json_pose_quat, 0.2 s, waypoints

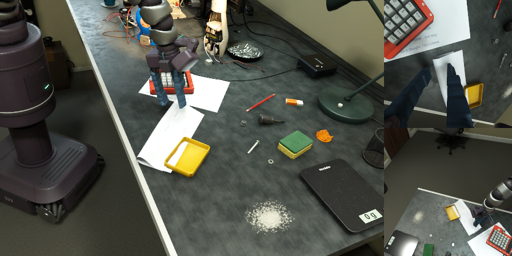R 757 -24 51, 28 0 -96, 96 -1 28, 51. Camera 1069 -870 713, -23 73 -65, 93 36 8
{"arm": {"position": [0.757, -0.024, 0.051], "rotation": [0.097, 0.702, 0.698, 0.101], "gripper": 0.051}}

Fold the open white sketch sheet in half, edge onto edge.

{"arm": {"position": [0.759, -0.020, 0.037], "rotation": [0.102, 0.703, 0.696, 0.105]}}
